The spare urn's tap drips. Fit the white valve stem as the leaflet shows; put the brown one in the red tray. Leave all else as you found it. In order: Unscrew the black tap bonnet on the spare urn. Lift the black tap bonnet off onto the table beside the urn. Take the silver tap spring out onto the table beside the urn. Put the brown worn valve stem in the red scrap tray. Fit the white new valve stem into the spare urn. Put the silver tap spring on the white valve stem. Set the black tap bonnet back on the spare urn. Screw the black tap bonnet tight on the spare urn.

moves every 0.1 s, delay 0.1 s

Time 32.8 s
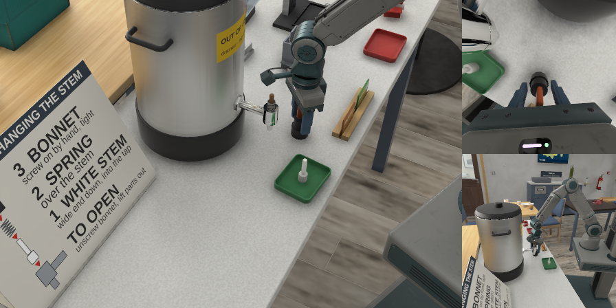C547 R544769524500600500471500596048e604648505

R500476500500507500500
R500463500500512500500
R500456500500515500500
R500451500500516500500
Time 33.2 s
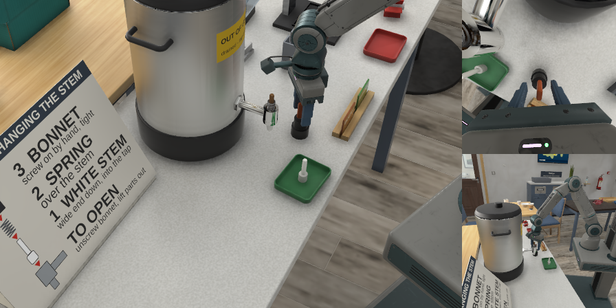C547 R544757524500600500484500599048e610642498

R500449499500516500500
R499450499500517500500
R496453497500517500484
R489462491499517500500
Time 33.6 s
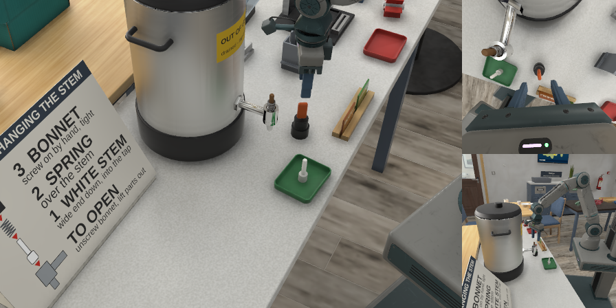C547 R544736524499600500509500600048e616637489

R482471484499517500500
R473483477500517499500
R467492473500516499500
R469499474500514500500
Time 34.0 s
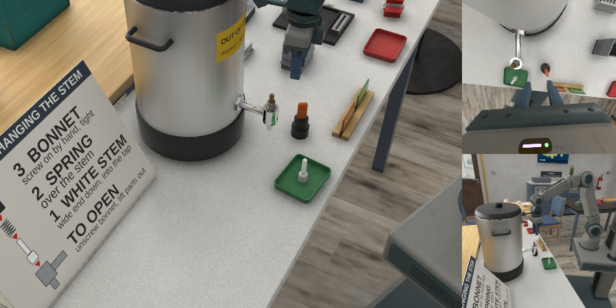C547 R535725516500600500534500594032e611638487

R475502479500512501500
R485505487500507501500
R492508494500503500500
R498506498
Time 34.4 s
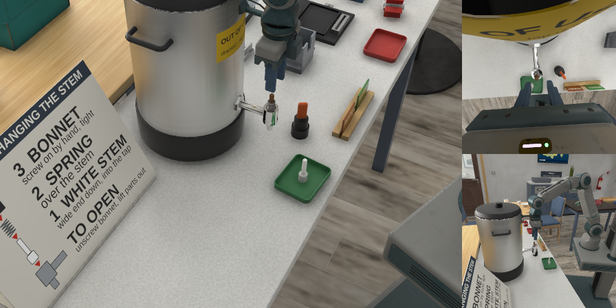C547 R526726508500600500547500588032e606639486

hold
hold
hold
hold
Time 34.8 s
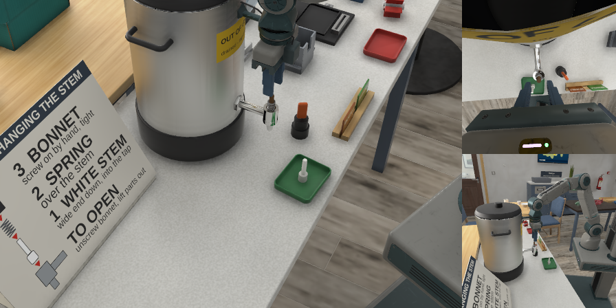C547 R525727508500600500547500588032e606640487

R500510500
R500520500
R500524500e494505509
R500523500
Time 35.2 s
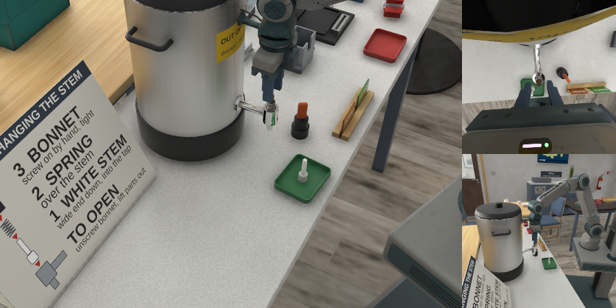C547 R525734508500600500547500588032e604641489

R500518501
R499511500
R500505499
hold
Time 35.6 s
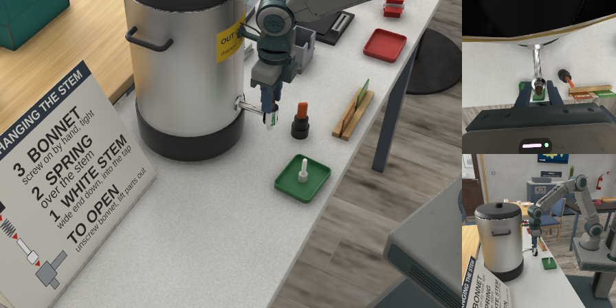C547 R525739508500600500547500588032e603642490

R500500500
R500500500500500500480
hold
hold
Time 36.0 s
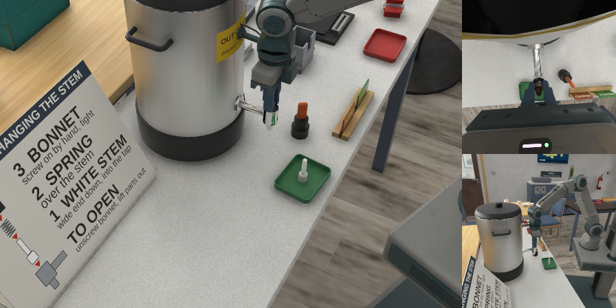C547 R525739508500600500547500588016e603642490

hold
R500500500500500500494
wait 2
R500491500
R500481500
R501475500
R500475500
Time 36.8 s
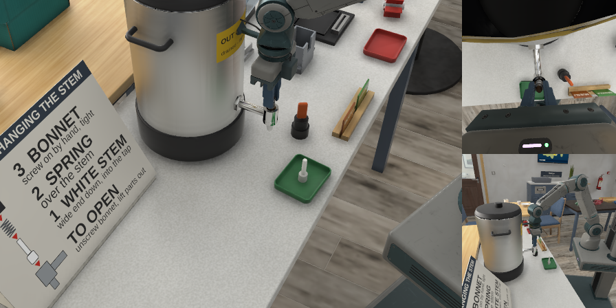C547 R525734508500600500547500588016e605641489

R500478500
R500483500
R500491500
R500497500
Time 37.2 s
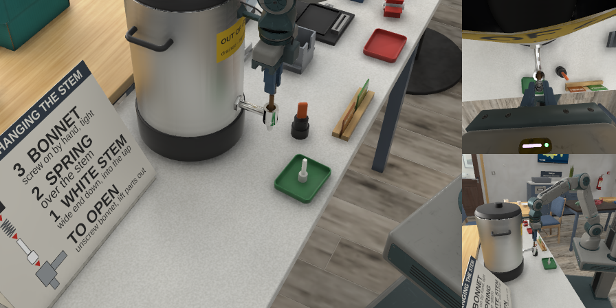C547 R525726508500600500547500588016e606639487

hold
hold
R495500491
R489500480
R482502468
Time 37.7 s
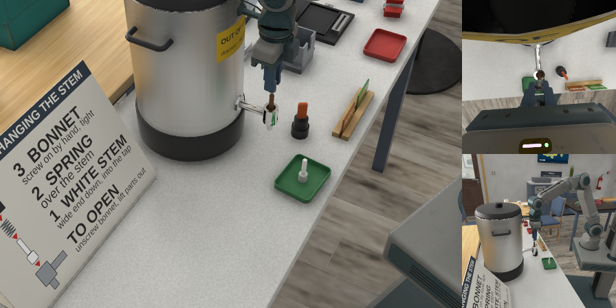C547 R524725505500600500547500588016e605640486

R479506461
R479517462
R482529469
R489542481
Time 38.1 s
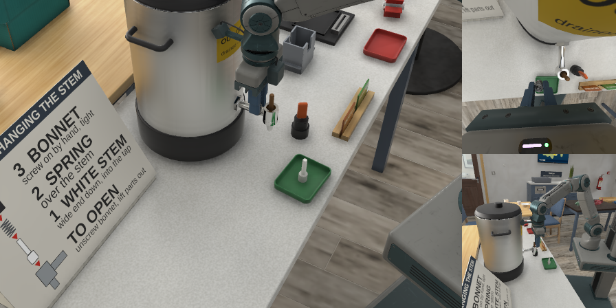C547 R515731490501600500547500588016e597643484

R496549491
R499551498
R500551500
R500550500
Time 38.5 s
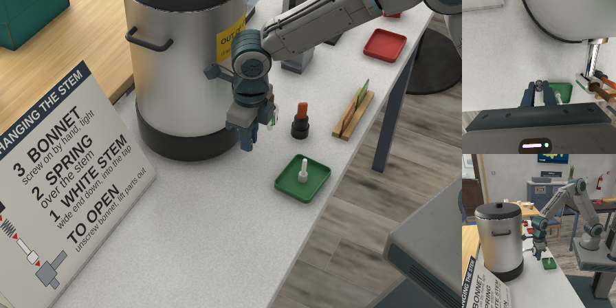C547 R513752486500600500547500588016e588649487

R500546500
R501537500
R501527500
R500517500
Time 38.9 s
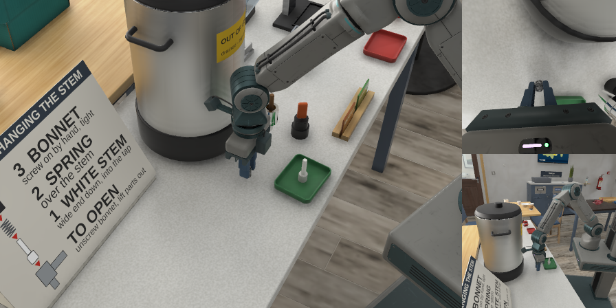C547 R513770486500600500548500588016e581656488

R500511501
hold
R501501500
hold
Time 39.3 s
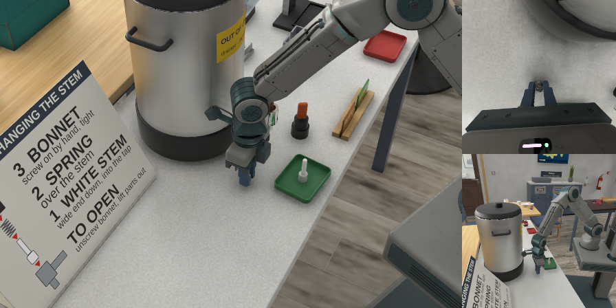C547 R513774486500600500548500588016e580657489

hold
R501501500500499500516
hold
hold
hold
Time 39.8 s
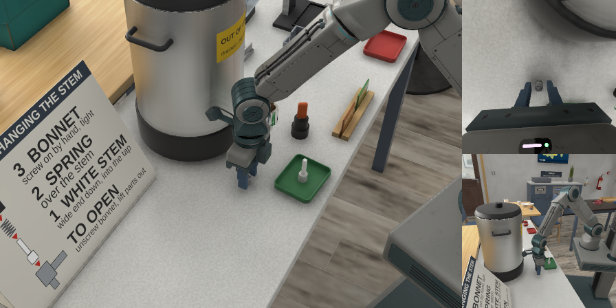C547 R513774486500600500547500588032e580657489

hold
hold
R500488500
R500476500
R500463500
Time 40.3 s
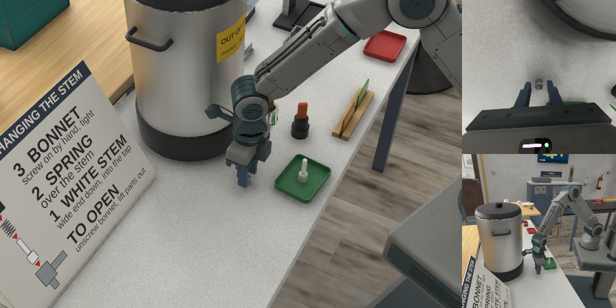C547 R513769486500600500547500588032e582654488

R500455500e520484498
R500450499
R500449500
R500449500
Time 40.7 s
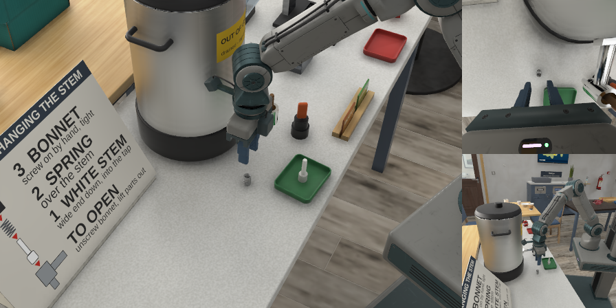C547 R513748486500600500547500588032e591647486

R501449502
R506452510
R511458519500501500496
R517473531
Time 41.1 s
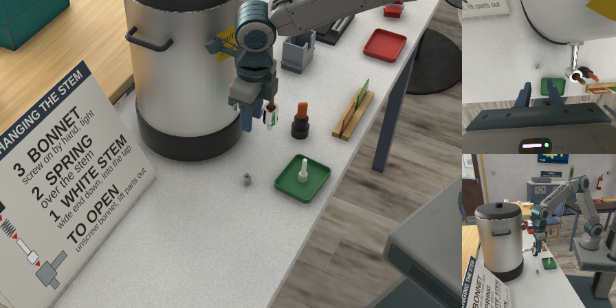C547 R516728490499600500547500588028e600642484

R521488539
R521497539
R518501531
R511505519500500499500
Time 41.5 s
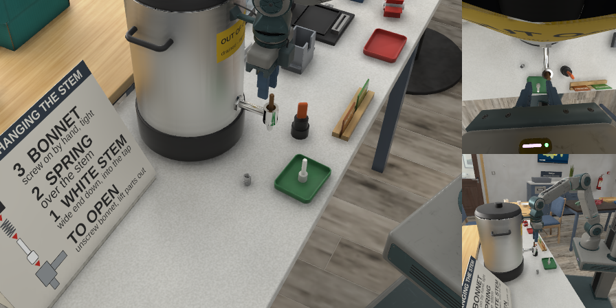C547 R524725506499600500547500588028e606639486

R505508509
R501506504
hold
R500500500
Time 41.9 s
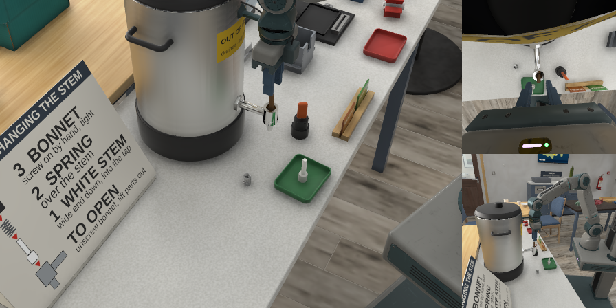C547 R525727508500600500547500588028e606640487

hold
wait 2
R500509499
R500519499
R500524500
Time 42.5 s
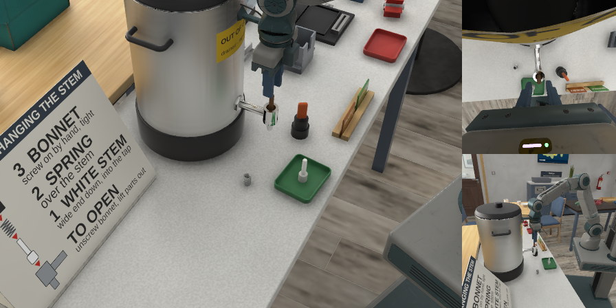C547 R525732508500600500547500588028e605640488

R500522501
R500517500
R500511500
hold
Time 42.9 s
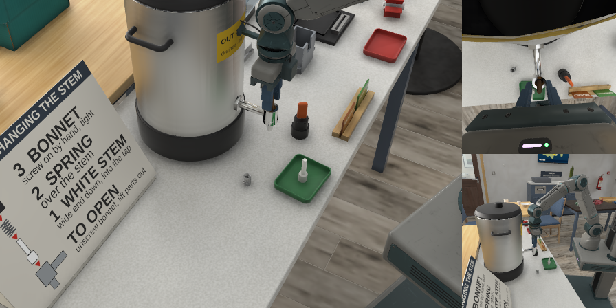C547 R525739508500600500547500588028e603642489

hold
R500500500500500500472
hold
hold
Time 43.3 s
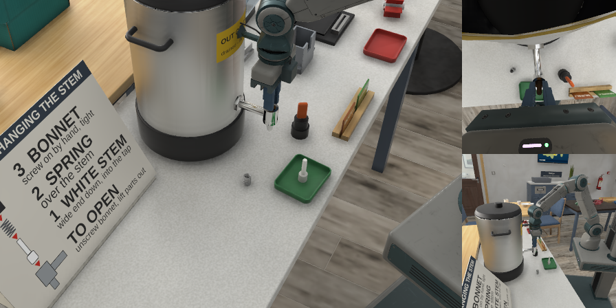C547 R525739508500600500547500588009e603642490

hold
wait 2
R500493500
R500485500
R501479500
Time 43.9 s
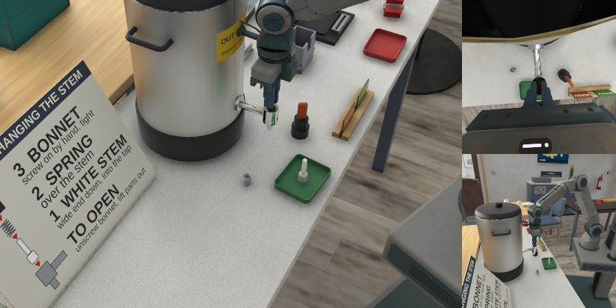C547 R525736508500600500547500588009e603641489

R501478500
R500481500
R500486500
hold
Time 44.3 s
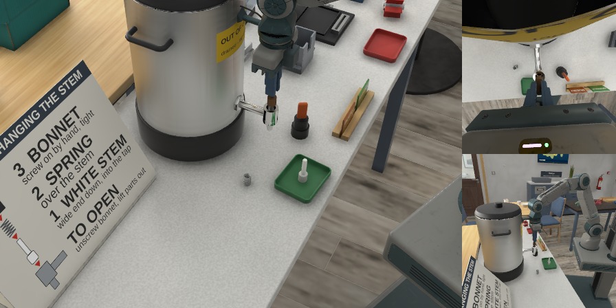C547 R525728508500600500547500588009e606640487

R500498500
hold
hold
R508500509
R517500520
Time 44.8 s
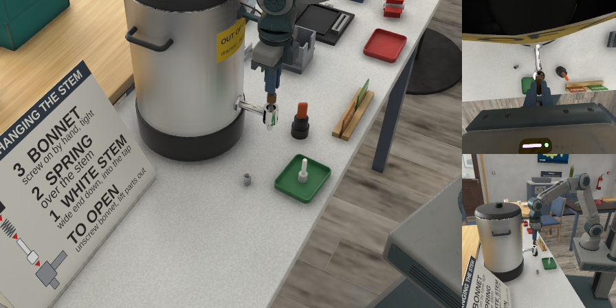C547 R526727509500600500547500588009e607639487

R526499530
R532500536
R535500540
R536499542
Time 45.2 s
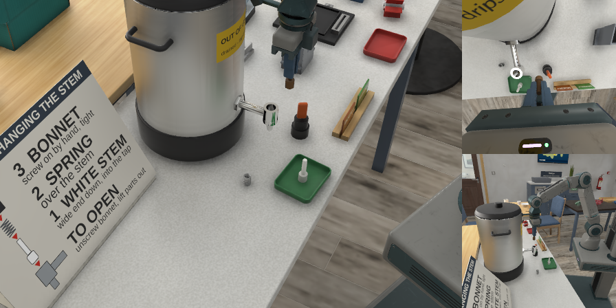C547 R541727526500600500547500588009e614637488

R536500541
R535500541
R535500541
R535500541e513501513
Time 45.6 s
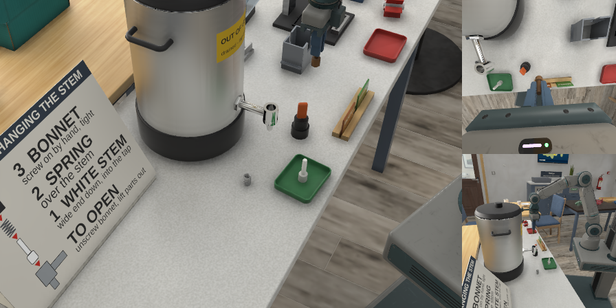C547 R554727542500600500547500588009e619637491

R536500541
R536500542
R535500541
R535500541
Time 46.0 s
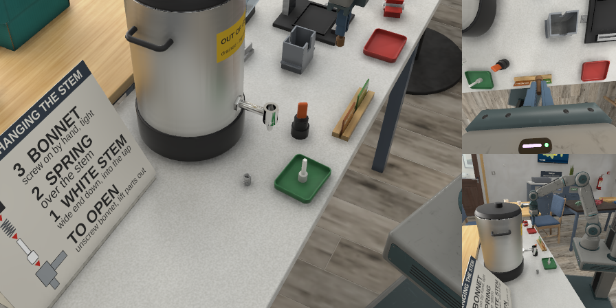C547 R570727560500600500547500588009e624638498

R536500541
R536500541
R535500541
R535500541
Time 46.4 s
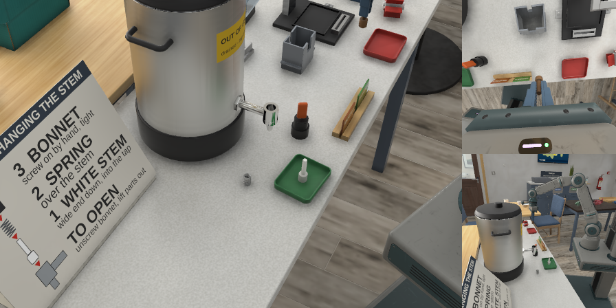C547 R585727578500600500547500588009e628641506

R535503541
R535507540
R532517538
R529528533
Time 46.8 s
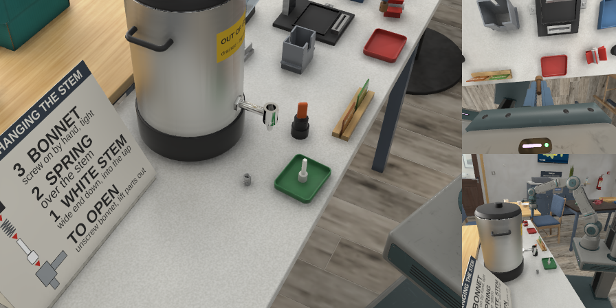C547 R601733597500600500547500588009e631648517

R521539525
R514546516
R507547508
R502543503
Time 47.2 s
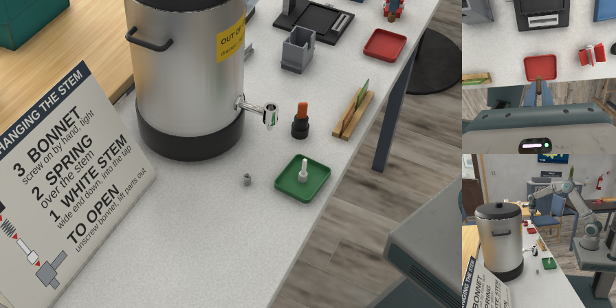C547 R607750603500600500547500588009e633656527

R500532500
R500520499
R500509500
hold
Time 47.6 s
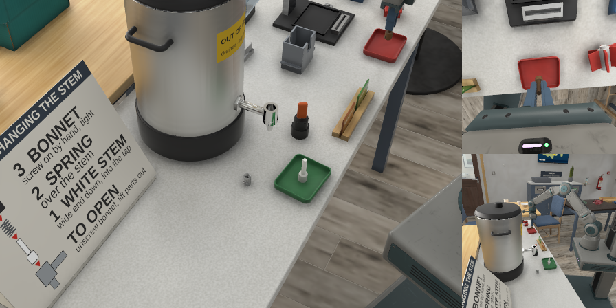C547 R607760604500600500547500588009e632659530

hold
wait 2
R500507500
R500513500
R500515500
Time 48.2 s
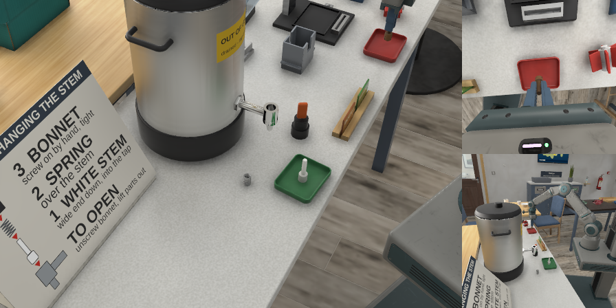C547 R607762604500600500548500588009e632660531

R500512499
R500509499
R500507500
hold
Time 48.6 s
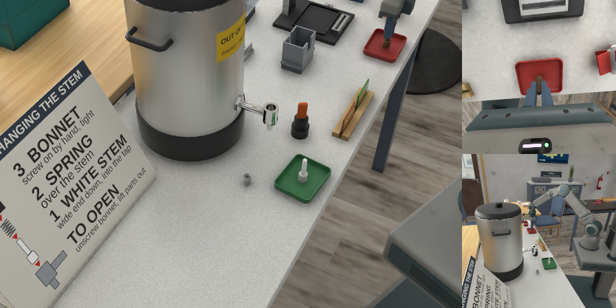C547 R606767603500600500548500588009e631662532

R500501500
hold
hold
R500501500500499500525
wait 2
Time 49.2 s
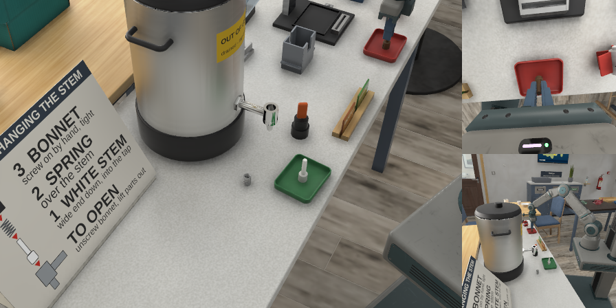C547 R606767603500600500547500588026e632662532

hold
hold
hold
R500487500
R500473500
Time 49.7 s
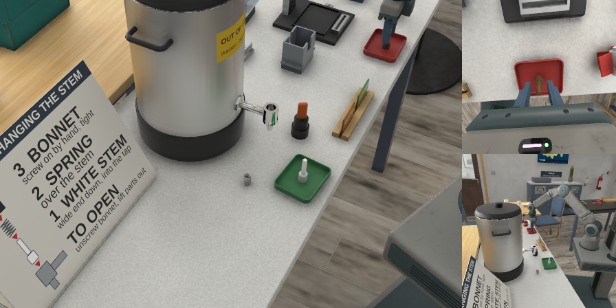C547 R606765604500600500547500588034e632661532

R500459499
R499452497
R494448491
R489451482
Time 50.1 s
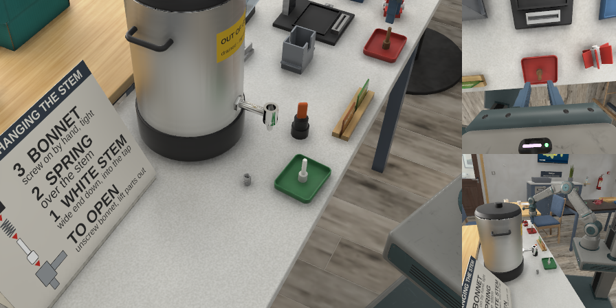C547 R606745602500600501547500588034e632653524

R483462470
R479473460499501500500
R475485455
R473494453
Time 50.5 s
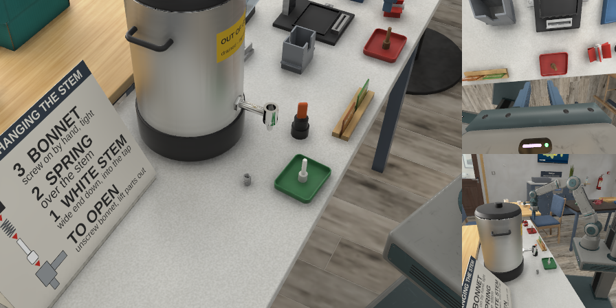C547 R597733586500600500547500588034e631643510

R473499452
R473500451
R473500451
R473500451
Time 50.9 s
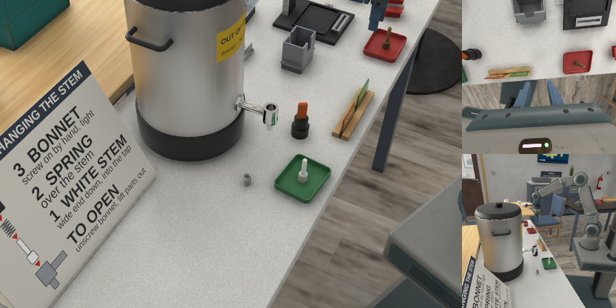C547 R585733565500600500547500588034e628637497

R473500451
R473500452
R473500452
R473499451
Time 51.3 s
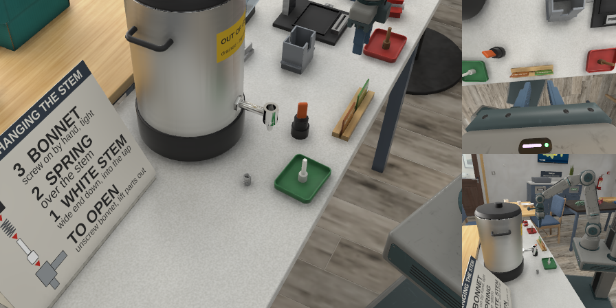C547 R573733543500600500547500588034e627634486

R473499451
R472500452
R473500452
R473500452
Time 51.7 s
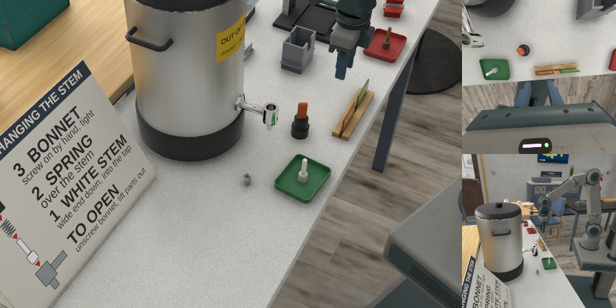C547 R562733522500600500547500588034e626632479

R473500451
R473501451
R473503452
R474507454
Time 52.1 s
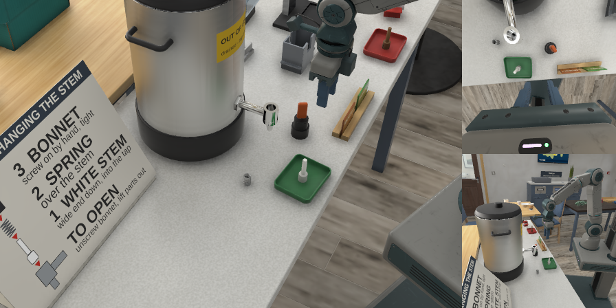C547 R550733501500600500547500588034e623632475

R478521461e483505509
R483534470e477508515
R490539484e477509516
R496535493
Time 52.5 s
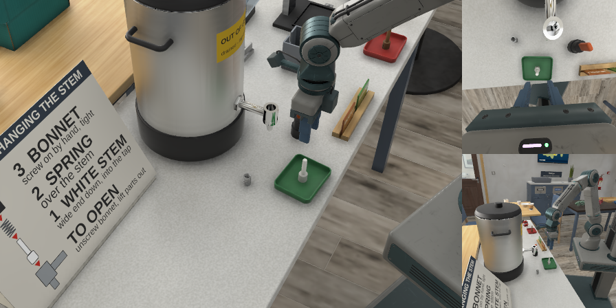C547 R543745488500600500547500588034e614635480

R500526499
R500516501
R500508500
hold
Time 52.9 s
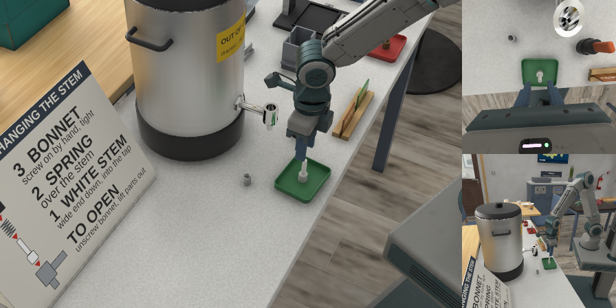C547 R543754487500600500547500588034e609637483

hold
hold
hold
R502510500
R503520501
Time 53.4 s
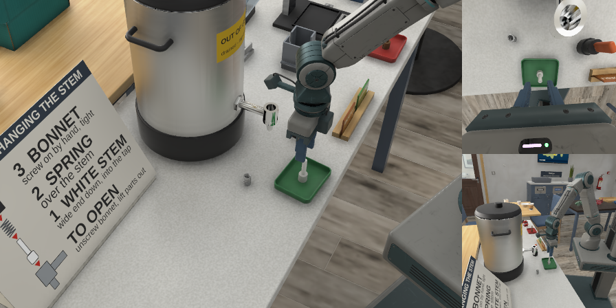C547 R543755487500600500547500588034e609638484

R502525501
R501524501
R500519500
R500512500
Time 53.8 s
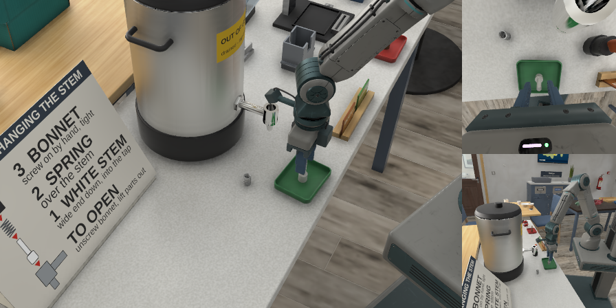C547 R543765488500600499547500588034e603641487

R500506500
hold
hold
R500499500500500500466
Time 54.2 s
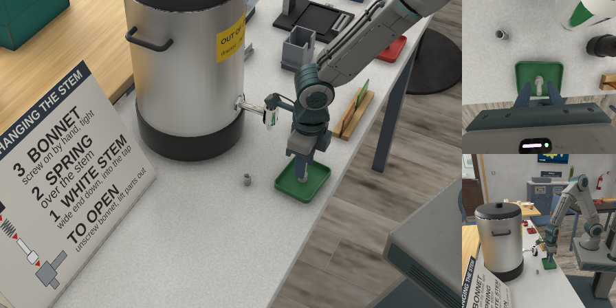C547 R543767488500600500548500588028e602642487

hold
hold
hold
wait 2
R501488500
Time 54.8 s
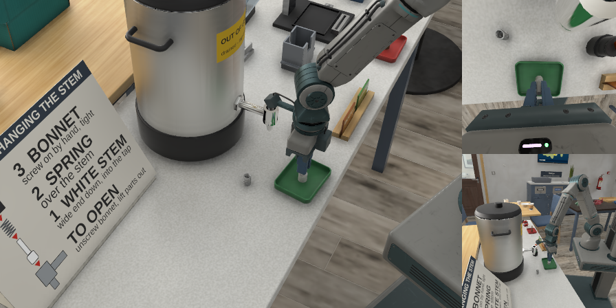C547 R543767488500600500548500588009e602642487

R501473500
R500458500
R500450500
R500446500
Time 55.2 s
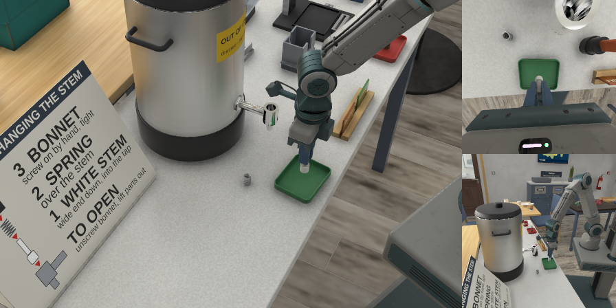C547 R543750488500600500547500588009e612636482

R498445501
R492448509
R484455519
R473472531500500500500
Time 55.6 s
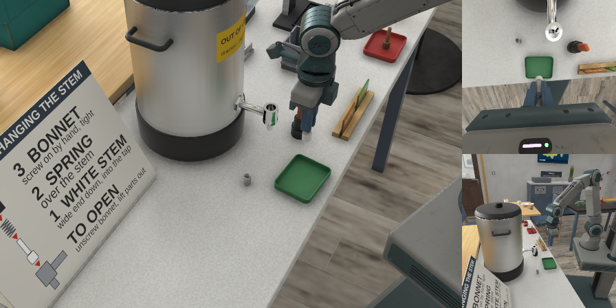C547 R541730490500600500547500588009e619633476

R467488537
R468498536
R474502529
R485507518501500500500
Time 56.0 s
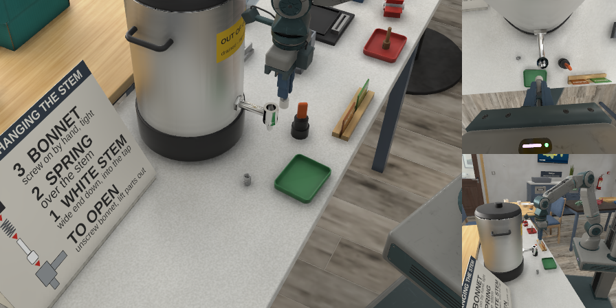C547 R528725504500600499547501588009e609639487

R493510508
R498507502
hold
hold
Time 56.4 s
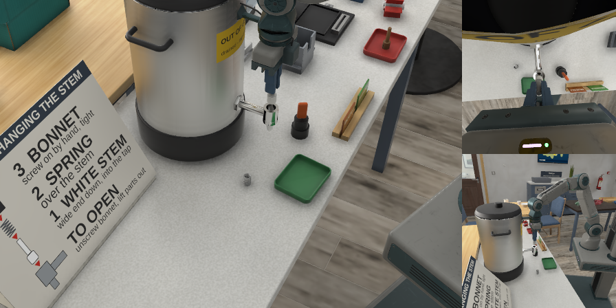C547 R525728508500600500547500588009e606640489

hold
hold
R500504500e500502505
R500508500
R500509501
